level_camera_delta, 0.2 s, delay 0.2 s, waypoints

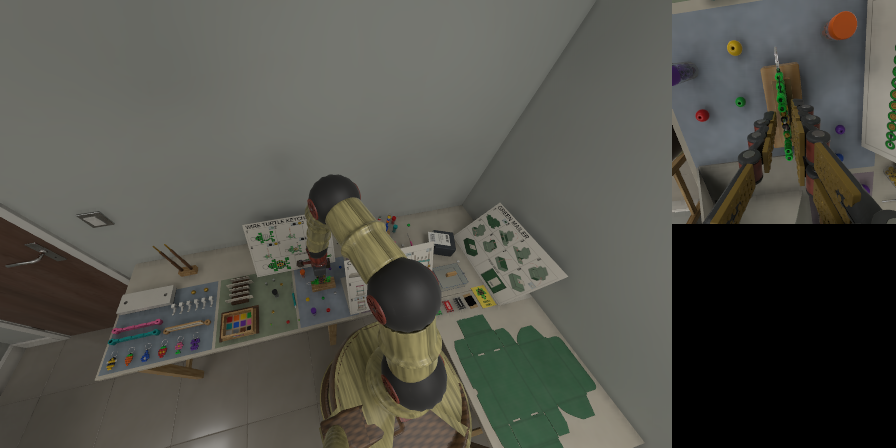R -68 1015 453, 1 100 0, -13 0 99, 16. Base. Camera 1110, 0 79 61, 100 0 0

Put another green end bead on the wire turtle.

R500494500500499500500 B500500500
